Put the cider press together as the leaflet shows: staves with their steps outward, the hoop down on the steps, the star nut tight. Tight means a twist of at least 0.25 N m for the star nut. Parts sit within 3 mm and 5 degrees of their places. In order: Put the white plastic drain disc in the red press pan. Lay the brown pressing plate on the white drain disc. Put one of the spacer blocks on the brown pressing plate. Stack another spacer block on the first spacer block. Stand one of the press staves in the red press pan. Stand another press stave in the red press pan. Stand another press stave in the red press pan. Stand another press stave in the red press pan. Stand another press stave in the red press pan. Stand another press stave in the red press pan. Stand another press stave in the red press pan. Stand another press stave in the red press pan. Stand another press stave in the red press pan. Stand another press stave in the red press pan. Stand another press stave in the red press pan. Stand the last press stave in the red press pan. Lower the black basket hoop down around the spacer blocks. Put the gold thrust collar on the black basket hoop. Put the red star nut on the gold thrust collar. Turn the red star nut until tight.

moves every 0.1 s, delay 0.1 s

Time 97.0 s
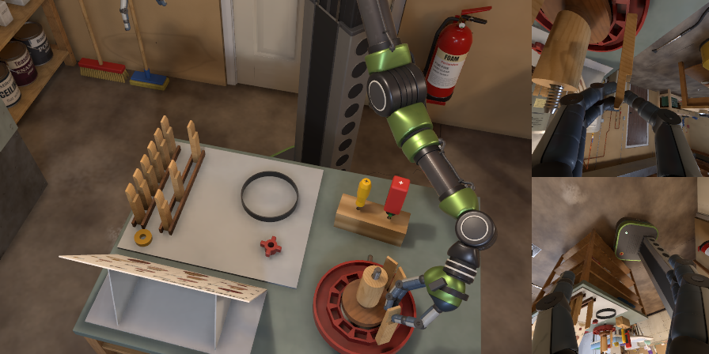C553 R401752608529595489567488573126t500425646i512574647m488574647e478724617 L568757357428567483525502403006t500511645i512488646m488488646e572696460

L496506516
hold
L499500504
hold
hold
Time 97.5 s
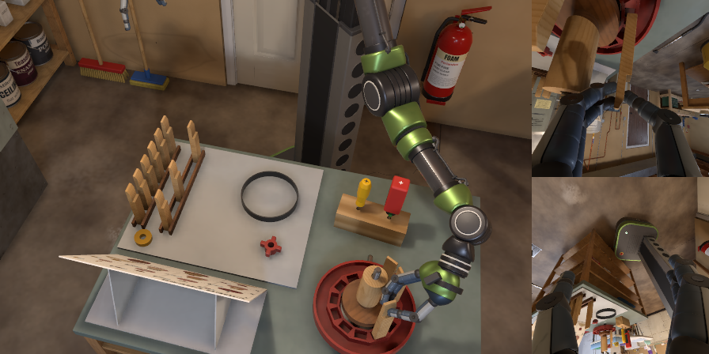C553 R401752608529595489567488573126t500425646i512574647m488574647e478724617 L567758360428567483525502403006t500511645i512488646m488488646e571700464

hold
hold
L500498502501500500500
L500500503502501500500
L500501503503502500500
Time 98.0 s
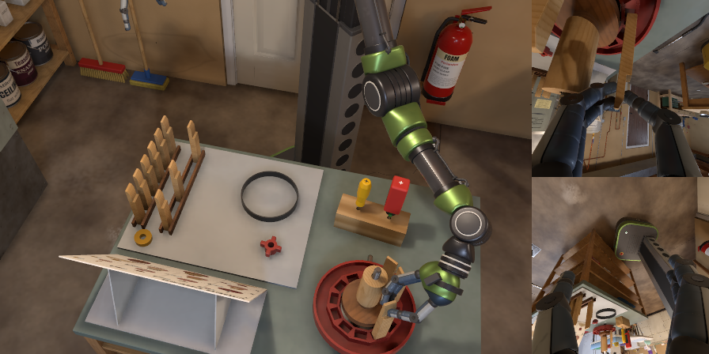C553 R401752608529595489567488573126t500425646i512574647m488574647e478724617 L567758360428567484525503403006t500511645i512488646m488488646e571700464

L500504503
L501505502
L501505501m500510496
L501505501
L500505502
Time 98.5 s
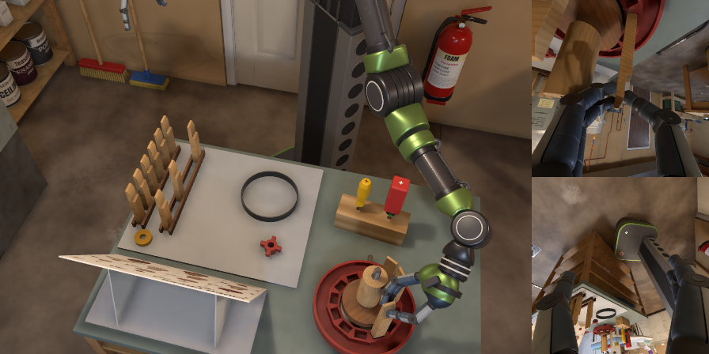C553 R401752608529595489567488573126t500425646i512574647m488574647e478724617 L568761361427567486523505403006t500511645i512488646m488488646e572698462

L500505502
L500505502
L500506501
L500506501
L500505501
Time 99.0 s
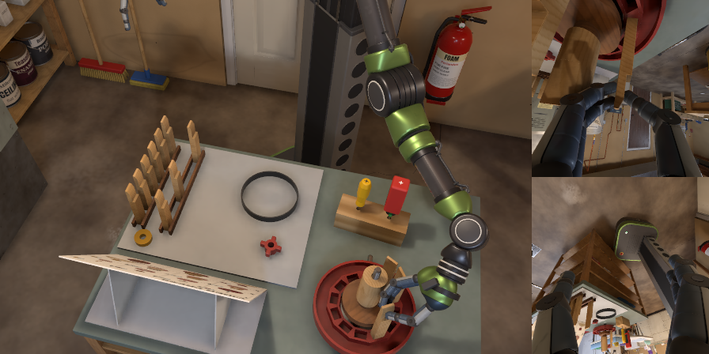C553 R401752608529595489567488573126t500425646i512574647m488574647e478724617 L567764361427567486523505403006t500511645i512488646m488488646e572697461

L501505501
L500505502t500493497i500508497m500508497
L501503501t500498499i500503499m500503499
Lt500501500i500499500m500499500
Lt500502500i500498500m500498500
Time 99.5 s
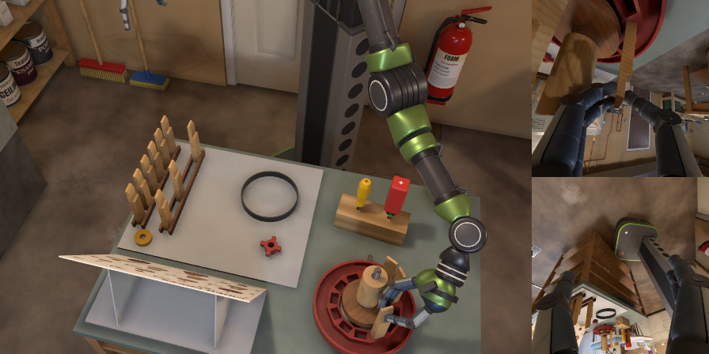C553 R401752608529595489567488573126t500425646i512574647m488574647e478724617 L568766361427567486523505403008t500513645i512488647m488488646e573695459

Lt500503500i500496500m500496500
Lt500504500i500496500m500496500
Lt500505500i500495500m500495500
Lm500497500
Li500498500
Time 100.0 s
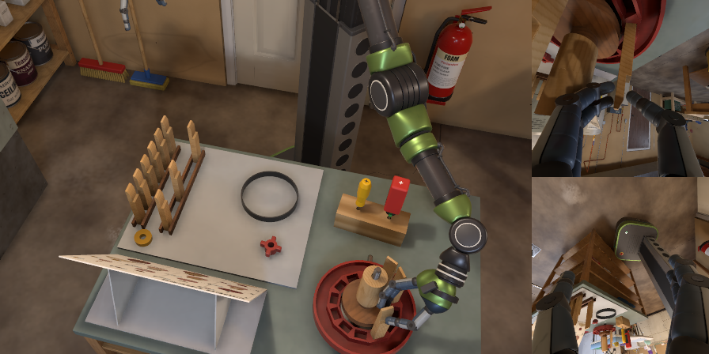C553 R401752608529595489567488573126t500425646i512574647m488574647e478724617 L568766360427567486523505403019t500518645i512482647m488482646e573695459

L500493502
L500482502t500501500
L497474499500502500500
L491471496500505499500
L480473492499508497500t500503500i500497500m500497500
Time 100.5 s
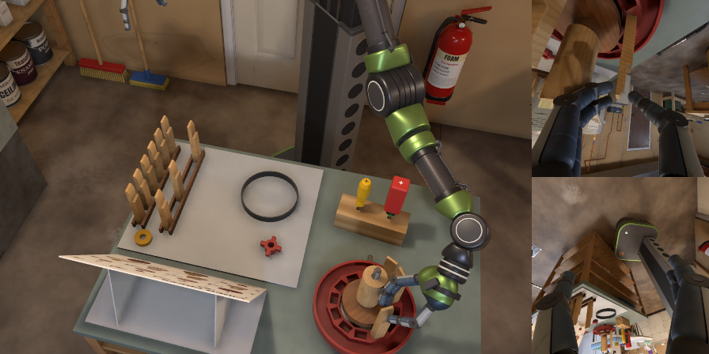C553 R401752608529595489567488573126t500425646i512574647m488574647e478724617 L566758359427568489520505402021t500520645i512482647m488482646e571697461

L468475490499512496500
L454480494499516495500
L443484503500520493500
L436489515500524492500
L432493527499527491500
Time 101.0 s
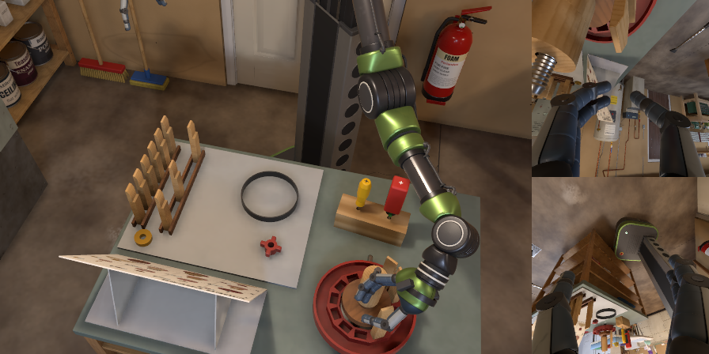C553 R401752608529595489567488573126t500425646i512574647m488574647e478724617 L544752360434575507494504400026t500522645i512479647m488479646e563696457

L431497536499530491500
L433500543498531490500
L436502546498532490500
L437503549498533490500
L439502550497533489500
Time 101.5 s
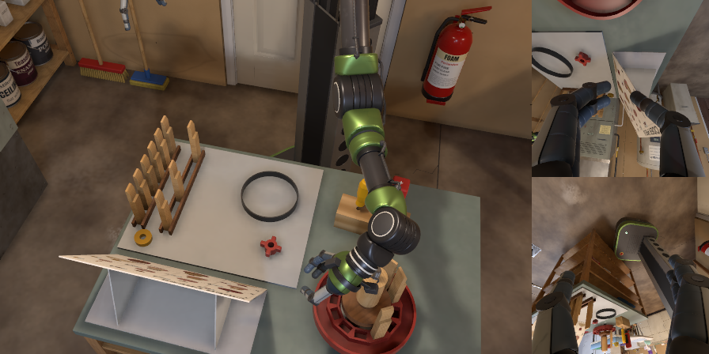C553 R401752608529595489567488573126t500425646i512574647m488574647e478724617 L519753376452583528455505411026t500522645i512479647m488479646e549703462

L440502552496533489500
L441502554494532489500
L441502555492532490500
L443501557491531490500
L444500558489530491500
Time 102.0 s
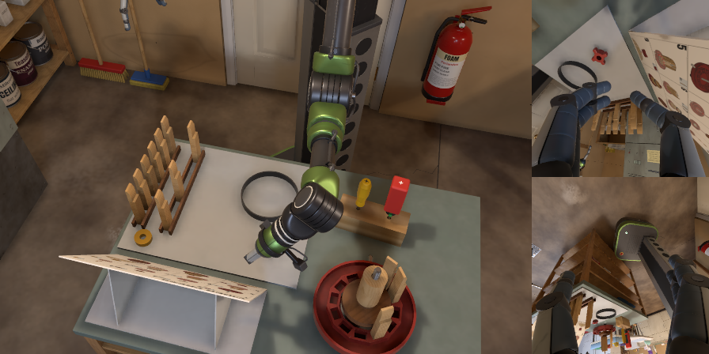C553 R401752608529595489567488573126t500425646i512574647m488574647e478724617 L494754399483592535420508441026t500522645i512479647m488479646e536710474

L445498559488529492500
L446496560486528494500
L448494561485526495500
L450493562484525496500
L451492562484524497500
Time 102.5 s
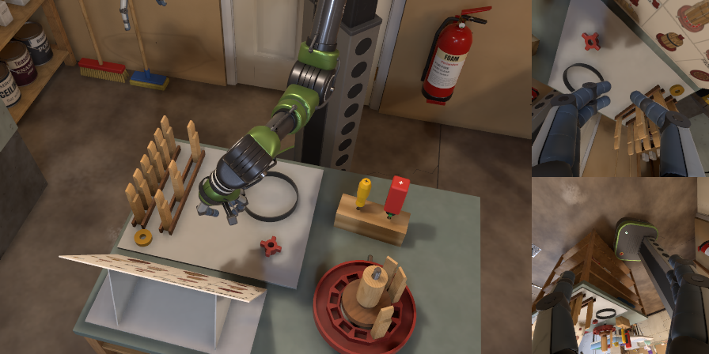C553 R401752608529595489567488573126t500425646i512574647m488574647e478724617 L470753426506599514403509479026t500522645i512479647m488479646e528717491

L452492563484524499500
L453493563484523500500
L454496563484521501500
L454502561485519502500
L456510558487517502500
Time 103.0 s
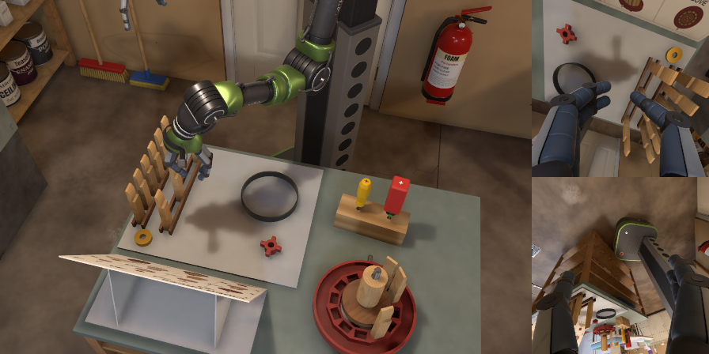C553 R401752608529595489567488573126t500425646i512574647m488574647e478724617 L451751449507599490400508506026t500522645i512479647m488479646e528721506

L461516550490515502500
L469520539493512501500
L479522526496508501500
L489522514498504501500
L496518505499502501500
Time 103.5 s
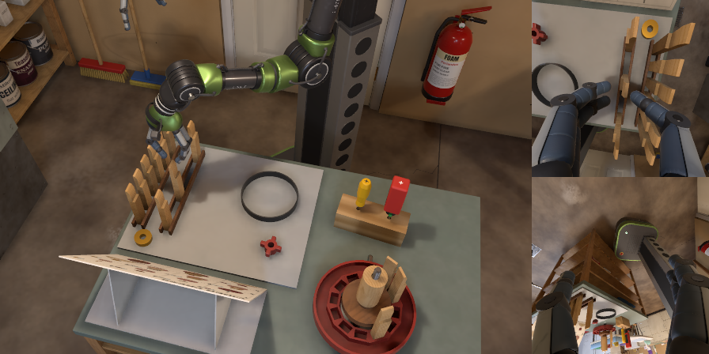C553 R401752608529595489567488573126t500425646i512574647m488574647e478724617 L438759464504598479403508521026t500522645i512479647m488479646e528722512

L500511501
hold
hold
hold
hold
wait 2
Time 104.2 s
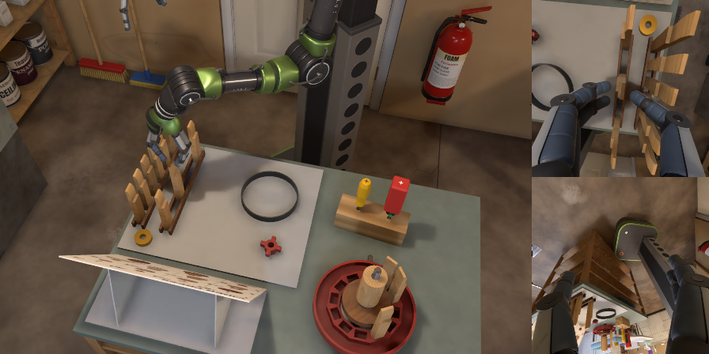C553 R401752608529595489567488573126t500425646i512574647m488574647e478724617 L438762465503598479403508522026t500522645i512479647m488479646e529722513

L502500499
hold
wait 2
L501507500
L501513500
L501518500500501500500
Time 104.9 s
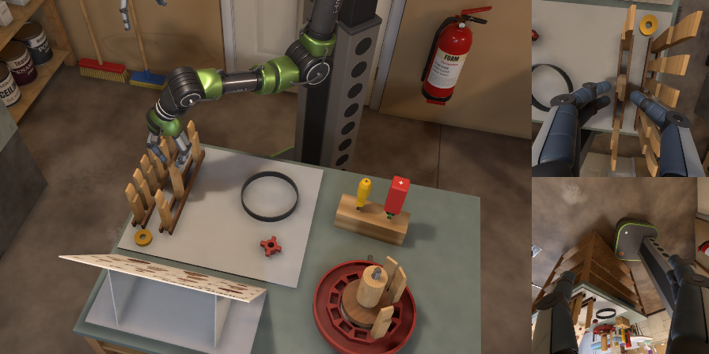C553 R401752608529595489567488573126t500425646i512574647m488574647e478724617 L438765464503598479403508522026t500522645i512479647m488479646e529722513

L501518500t500496500i500504500m500504500
L501515500i500505500
L501511500t500496500i500505500m500504500
Lt500496500i500505500m500505500
Lt500496500i500505500
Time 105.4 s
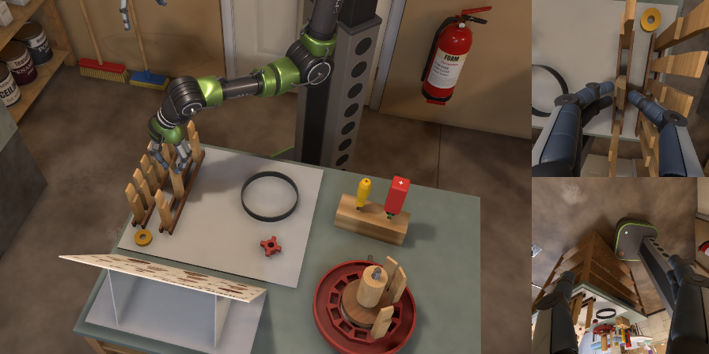C553 R401752608529595489567488573126t500425646i512574647m488574647e478724617 L438770464503598479403508523016t500517645i512485647m488484646e529722513

Lt500496500i500505500m500505500
Lt500496500i500505500m500505500
Lt500496500i500505500m500505500
Lt500501500i500506500m500505500
Lt500498499i500502499m500502499
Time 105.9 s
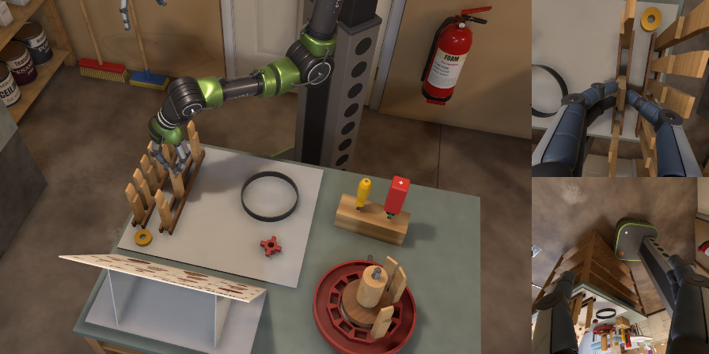C553 R401752608529595489567488573126t500425646i512574647m488574647e478724617 L438770464503598479403508523008t500514646i512489647m488489647e529722513

Lt500493497i500505497m500504498
L501494500t500487494i500506496m500506496
L501482500t500487495i500508497m500507497
L503471498i500508497m500508497
L506465495499500500500t500490496
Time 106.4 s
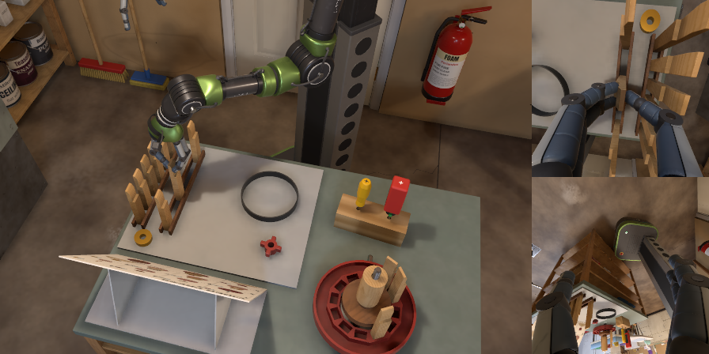C553 R401752608529595489567488573126t500425646i512574647m488574647e478724617 L438766464503598478403508523006t500512645i512489647m488489646e529722513

L513465487499499500500i500509496
L522465475498499499500
L533467462498498499500
L542470451497498499500
L548473444496497500500
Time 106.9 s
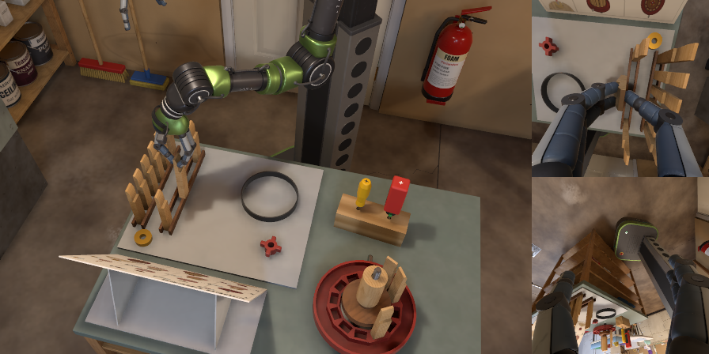C553 R401752608529595489567488573126t500425646i512574647m488574647e478724617 L448752453503597476403509521006t500512645i512490646m488489646e530722510

L551477441496497500500
L552480440495496500500
L553483439494496500500
L553485438493496500500
L553487438493496500500
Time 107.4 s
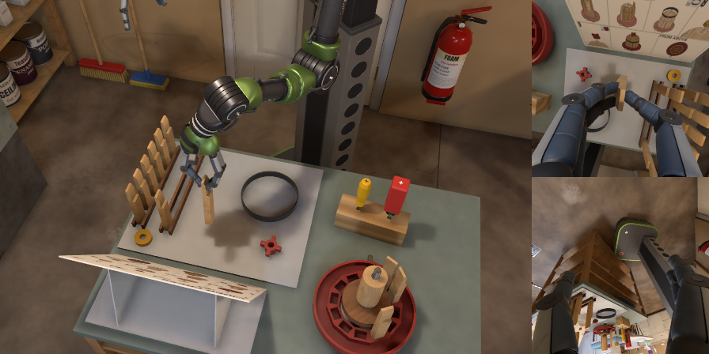C553 R401752608529595489567488573126t500425646i512574647m488574647e478724617 L469743427504595469402509515006t500512645i512490646m488489646e533722505

L553488438493495499500
L554490438494495498500
L555491438494495497500
L555492439495496497500
L556492440496497497500
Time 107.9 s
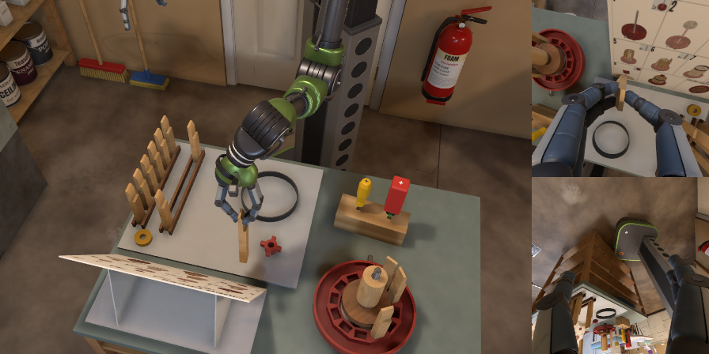C553 R401752608529595489567488573126t500425646i512574647m488574647e478724617 L494739397509592461401512507006t500512645i512490646m488489646e534719493

L557493441497497496500
L559493442499498496500
L561493443500499495500
L562493445502500496500
L564493447503501496500
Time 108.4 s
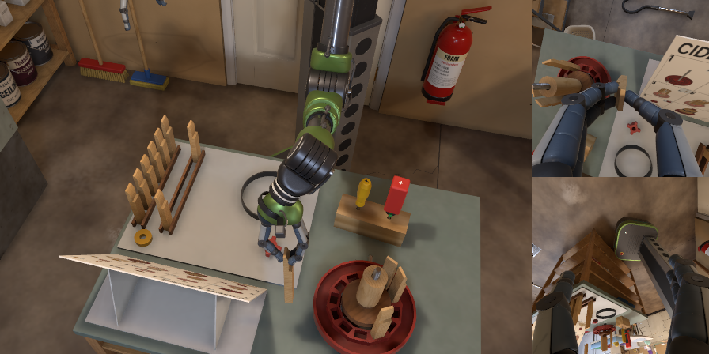C553 R401752608529595489567488573126t500425646i512574647m488574647e478724617 L519737372515591462402518506006t500512645i512490646m488489646e539712475

L565494451505502497500
L567494454506502498500
L568496459507503499500
L569497464506504500500
L568499472506504502500
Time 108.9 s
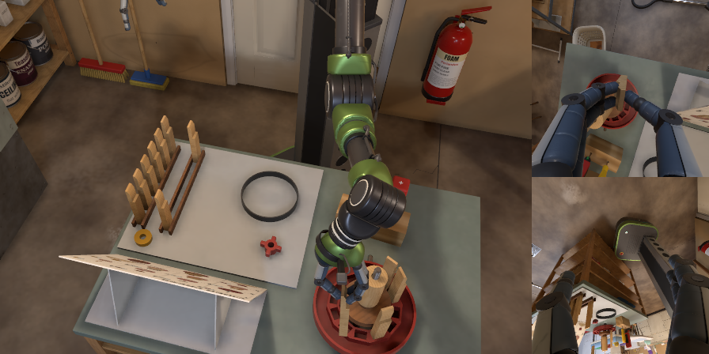C553 R401752608529595489567488573126t500425646i512574647m488574647e478724617 L545736354515594469403519511006t500512645i512490646m488489646e549696455

L568502481506504503500
L566507492505504503500
L562512505504504503500
L556518519504504503500m500509496
L551524533503503504500
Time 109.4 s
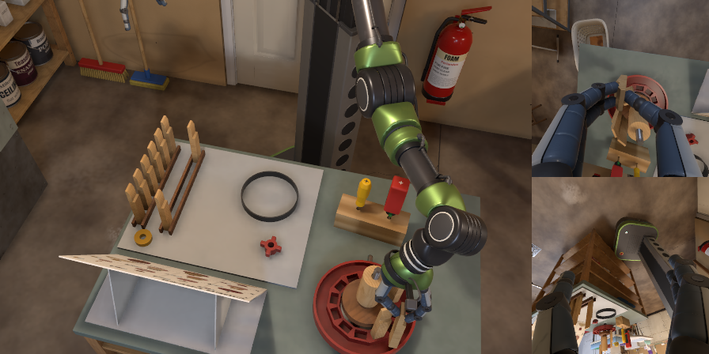C553 R401752608529595489567488573126t500425646i512574647m488574647e478724617 L572740351509597476403514518006t500512645i512490646m488489646e564683446

L542529544502503504500
L532532550502502504500
L518530546501502503500
L505525537
L493520525
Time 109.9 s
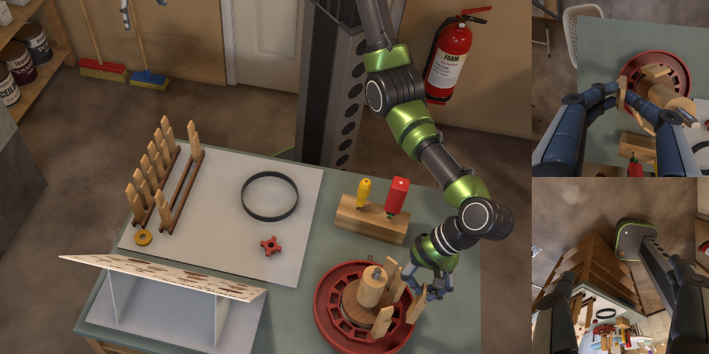C553 R401752608529595489567488573126t500425646i512574647m488574647e478724617 L584753369503597478403508522006t500513645i512490646m488489646e569696459

L485516516
L484511509
L490506505
L496501503500500501500
hold
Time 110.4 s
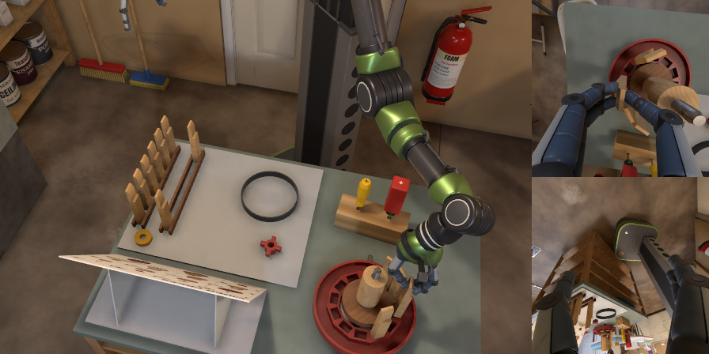C553 R401752608529595489567488573126t500425646i512574647m488574647e478724617 L579758373503598478403508522006t500513645i512490646m488489646e567701463

hold
hold
hold
L500499501
L499500502500499499500
L498501502500498498500
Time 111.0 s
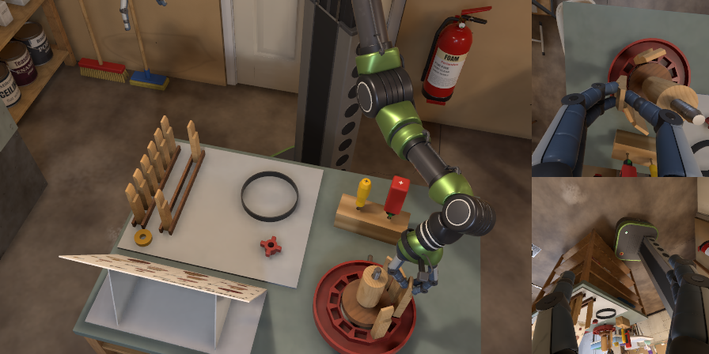C553 R401752608529595489567488573126t500425646i512574647m488574647e478724617 L579758373503598478403508522006t500513645i512490646m488489646e567701463

L497502503500497498500
L498504502500498498500
L499505502
L500506502
L501506502500500501500
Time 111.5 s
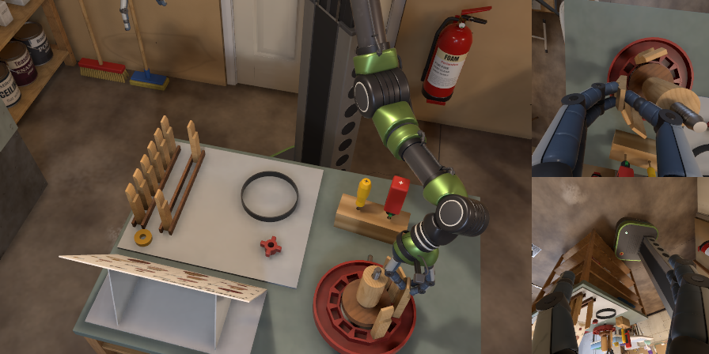C553 R401752608529595489567488573126t500425646i512574647m488574647e478724617 L579760373506598479402510519006t500513645i512490646m488489646e565702464

L501505502500500502500
L502505501501500505500
L502505501501500508500
L502505501502500511500
L502505501503500513500
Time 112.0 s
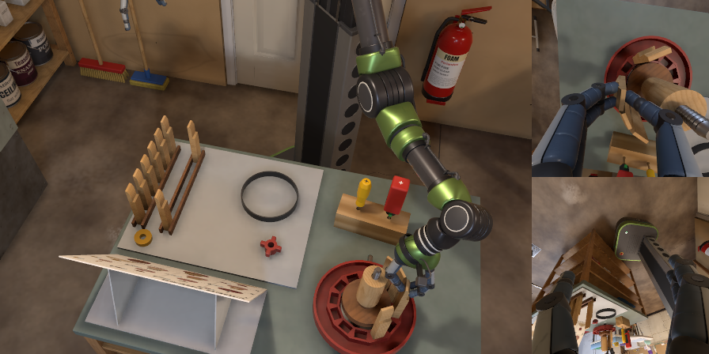C553 R401752608529595489567488573126t500425646i512574647m488574647e478724617 L579763373496598481402500519006t500513645i512490646m488489646e568699462

L502505501503500512500
L502506501502500510500
L501505502501500506500t500495498i500504498m500504498
Lt500499500i500500501m500500501
Lt500501499i500498500m500498500
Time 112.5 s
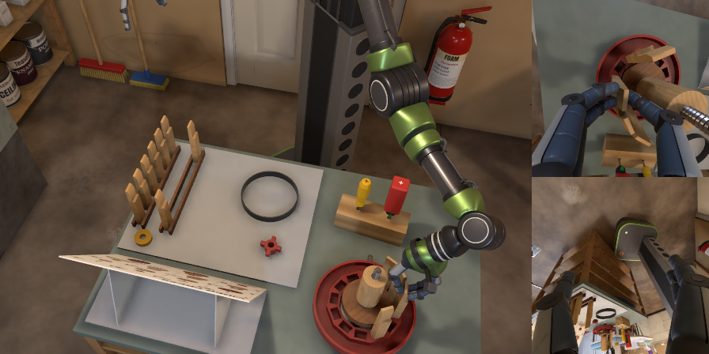C553 R401752608529595489567488573126t500425646i512574647m488574647e478724617 L579765373486597483403489519007t500514645i512490646m488490646e572693457

L501499502500500501500t500502499i500497500m500497500
L501499501t500503500i500496500m500496500
Lt500503500i500496500m500496500
Li500495500m500496500
Li500496500m500497500
